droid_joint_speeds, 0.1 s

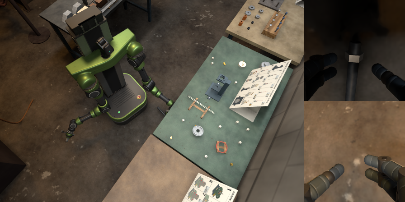R joints 102 -6 92 38 -41 96, 2 -697 174, -26 -43 -87, -69 71 -15, 30, tips 0 -24 145, 12 23 146, -12 23 146. L joints 17 11 60 38 -87 64, 482 274 68, 0 0 -100, -2 -100 0, 51, tips 0 35 145, 12 -34 147, -12 -34 146. Torso joints 55. Base. Camera 899 -258 2042, -32 24 -92, 64 77 -2

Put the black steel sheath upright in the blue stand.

[0.00, 0.00, 0.00, 0.00, 0.00, 0.00, 0.76, 0.000, 0.000, 0.000, 0.000, 0.000, 0.000, 0.000, 0.000, 0.000, 0.01, 0.02, -0.03, 0.00, 0.01, -0.01, 0.59, 0.000, 0.000, 0.000, 0.000, 0.000, 0.000, 0.000, 0.000, 0.000, 0.000, 0.000, 0.000, 0.00]
